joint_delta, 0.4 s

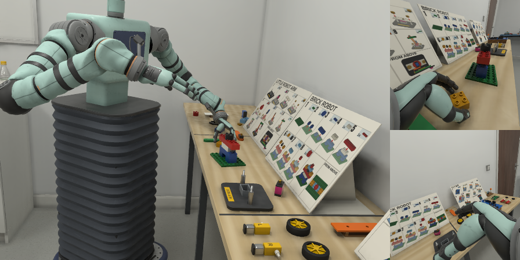R joints 14 57 7 118 89 -64 82, 489 -281 311, 25 80 -54, 95 -30 0, 81, tips 13 -10 103, 18 89 104, 3 89 106. L joints 2 53 -27 106 71 -31 41, 402 227 21, 1 -66 -75, -100 -1 0, 47, tips 13 -10 104, 18 -69 106, 3 -69 105. Torso joints 300. Base. Camera 939 -1051 464, -45 85 -28, 88 48 7

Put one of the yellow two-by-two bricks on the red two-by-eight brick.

R501500499499500500500500t500500500i500500500m500500500 L500495498496494502499499t500498500i500501500m500501500 B500500500
